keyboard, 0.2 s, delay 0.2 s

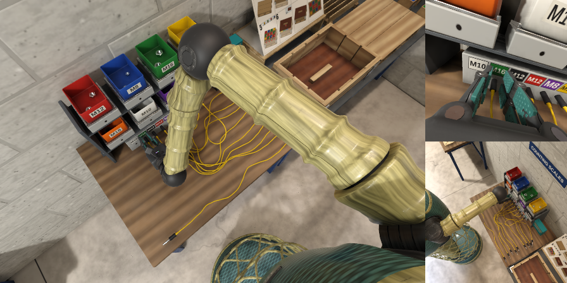R -285 925 414, -59 34 74, 78 0 62, 25. Camera 984, -2 92 40, 100 2 0

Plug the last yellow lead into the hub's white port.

> d3 r6 s4
